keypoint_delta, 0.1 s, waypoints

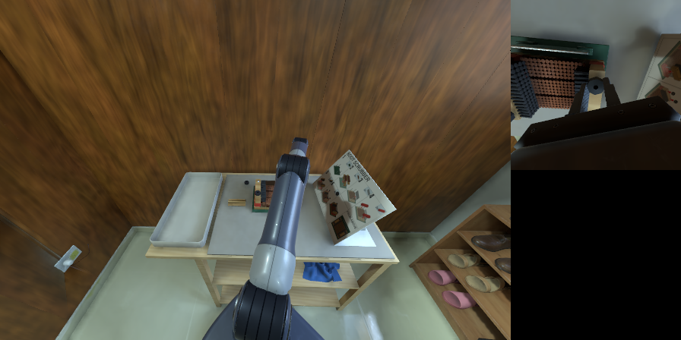R 217 634 733, 0 100 0, 94 0 34, 29. Base. Camera 1566, 0 61 79, 100 0 0

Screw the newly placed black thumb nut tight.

R500500499526500517475500487 B500500500
